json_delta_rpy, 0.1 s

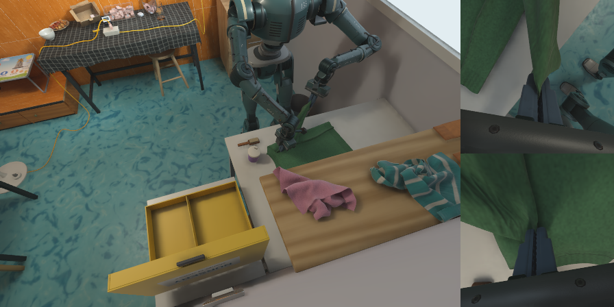R 559 -139 785, 0 -1 -100, 99 17 0, 2. L 390 80 876, 19 -21 -96, -89 -44 -9, 3. Base. Camera 1043 -532 1730, -49 11 -86, 27 96 -3

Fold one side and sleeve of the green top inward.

{"right": {"grip": 0.00}, "left": {"position": {"x": 11.7, "y": 6.6, "z": 2.1}, "rotation": {"roll": 1.3, "pitch": 0.9, "yaw": -1.5}, "grip": 0.00}}
